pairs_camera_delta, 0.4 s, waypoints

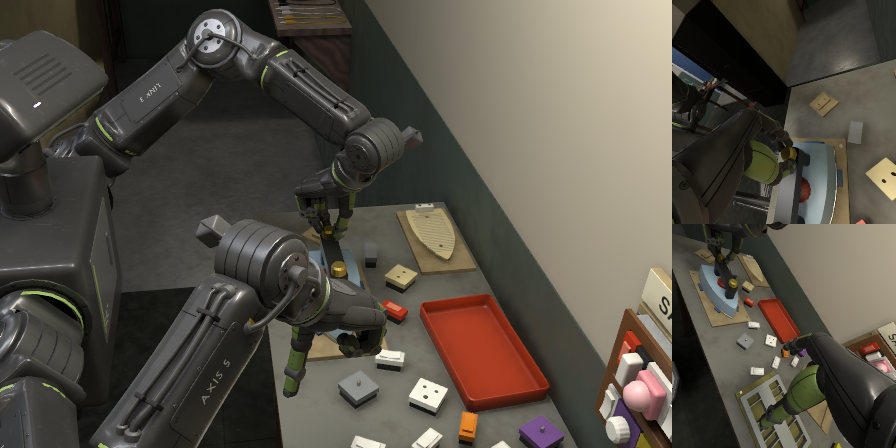R -5 151 807, -3 83 55, 72 -37 59, 96, tips 15 -12 123, 23 106 124, 6 106 125, -10 40 66, -21 39 60. L -11 6 1184, -2 84 55, 68 42 -61, 16, tips 15 -30 124, 23 -61 125, 7 -61 125, -10 -43 56, -22 -42 51. Base. Camera 782, 3 -84 -55

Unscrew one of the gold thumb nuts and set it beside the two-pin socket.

R: position x=+0 y=+0 z=+0 thumb thumb_x=+0 thumb_y=+0 thumb_z=+0 index index_x=+0 index_y=+0 index_z=+0 middle middle_x=+0 middle_y=+0 middle_z=+0 ring ring_x=+0 ring_y=+0 ring_z=+0 little little_x=+0 little_y=+0 little_z=+0 | L: position x=+0 y=+1 z=-1 rotation rx=-0.2 ry=-2.4 rz=-1.2 grip=-15 thumb thumb_x=+3 thumb_y=-15 thumb_z=-5 index index_x=-1 index_y=+7 index_z=-2 middle middle_x=+0 middle_y=+6 middle_z=-2 ring ring_x=+0 ring_y=+0 ring_z=+0 little little_x=+0 little_y=+0 little_z=+0 | base forward=+0 left=+0 turn_left=+0.0
